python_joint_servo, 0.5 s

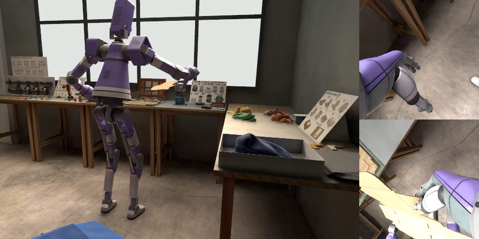R joints 59 44 -28 56 98 -103 71, 479 -269 1048, -25 96 -10, 20 -5 -98, 0, tips 14 41 124, 24 51 126, 6 53 124, -10 44 56. L joints -2 53 -34 91 38 -36 9, 225 331 687, -32 12 -94, -88 32 34, 88, tips 15 5 124, 24 -98 125, 7 -98 125, -10 -41 66. Torso joints 524. Base. Camera -1544 -1054 1165, 92 33 -20, 34 -94 2
right.servo_j([1.029, 0.773, -0.485, 0.982, 1.706, -1.796, 1.245])
right.gripper.move(0.000)
right.move_thumb(0.014, 0.041, 0.124)
right.move_index(0.024, 0.051, 0.126)
right.move_middle(0.006, 0.053, 0.124)
right.move_ring(-0.010, 0.044, 0.056)
left.servo_j([-0.028, 0.932, -0.591, 1.595, 0.660, -0.626, 0.156])
left.gripper.move(0.088)
left.move_thumb(0.015, 0.005, 0.124)
left.move_index(0.024, -0.098, 0.125)
left.move_middle(0.007, -0.098, 0.125)
left.move_ring(-0.010, -0.041, 0.066)
torso.move(0.524)
base.move(0.000, 0.000, 0.000)

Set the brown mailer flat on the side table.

right.servo_j([1.026, 0.774, -0.483, 0.984, 1.710, -1.798, 1.246])
right.move_thumb(0.022, 0.083, 0.098)
right.move_index(0.019, 0.032, 0.116)
right.move_middle(0.005, 0.036, 0.114)
right.move_ring(-0.010, 0.043, 0.056)
left.servo_j([-0.031, 0.933, -0.590, 1.597, 0.658, -0.624, 0.157])
left.move_thumb(0.015, 0.004, 0.124)
left.move_middle(0.006, -0.099, 0.125)
left.move_ring(-0.009, -0.041, 0.066)
base.move(0.019, -0.062, -0.129)
